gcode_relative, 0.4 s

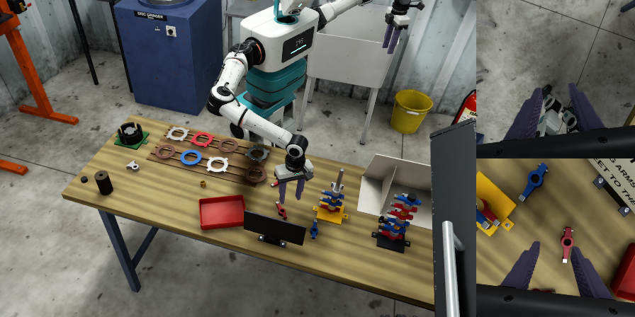R 491 -424 85, 2 -2 -100, -48 -88 0, 54. L 361 398 339, 0 0 -100, 79 -61 0, 45. Base. Camera 995 -1209 1186, -50 51 -70, 71 71 0

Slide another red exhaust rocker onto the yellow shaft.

T1 G91 G1 X-10.3 Y-20.6 Z-32.8 A0.8 B1.1 C3.9 S53.9
